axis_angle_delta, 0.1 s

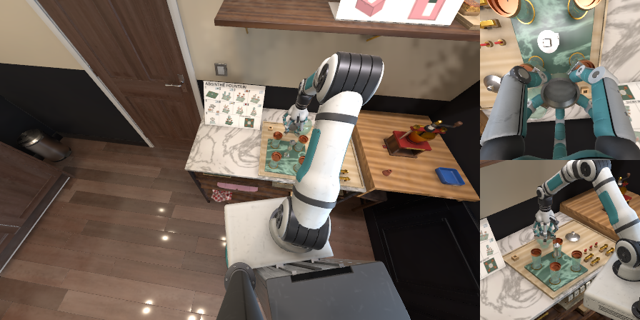R 605 -207 1085, 1 -1 -100, 97 25 0, 59, tips 0 -38 146, 37 -12 146, 22 31 146, -22 30 146, -35 -11 146. Base. Camera 10 177 1792, 50 -6 -86, -13 -99 0

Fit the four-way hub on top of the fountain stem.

position: -4.5 0.5 2.2; rotation: 0.03 0.34 -0.94 1.6; gripper: 4.4; thumb: 0.0 1.7 -0.6; index: -2.1 0.7 -0.8; middle: -1.4 -2.0 -1.0; ring: 1.3 -1.9 -0.9; little: 2.0 0.7 -0.8
